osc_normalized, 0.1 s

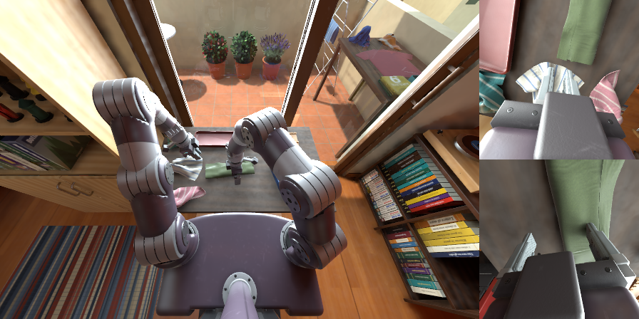R 395 18 29, -1 -1 -100, 99 14 -1, 94. L 458 209 110, 8 -25 -97, -99 -13 -5, 20. Base. Head 0 57. Camera 12 1 769, 54 0 -84, 0 -100 0

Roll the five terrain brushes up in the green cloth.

[0.015, 0.002, -0.002, 0.000, 0.000, 0.000, -1.00, 0.000, 0.000, 0.000, 0.000, 0.000, 0.000, 0.57, 0.000, 0.000, 0.000, 0.000, 0.000]
